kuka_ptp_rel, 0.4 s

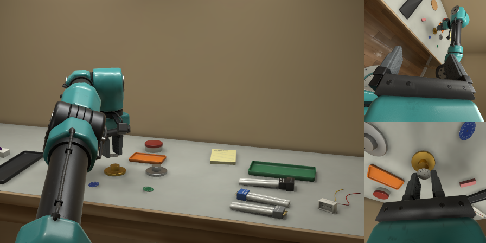R joints -24 82 20 -19 85 -26, 826 47 62, 3 0 -100, -79 61 -3, 26. L joints -11 -19 134 121 -21 90, 375 230 331, 82 -4 -58, 37 -73 57, 94. Camera -537 -560 581, 92 27 -28, 29 -96 1

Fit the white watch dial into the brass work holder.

R: PTP_REL {A1 0.46, A2 3.27, A3 -4.55, A4 -0.51, A5 1.17, A6 -0.81}
R: GRIP(21.2)
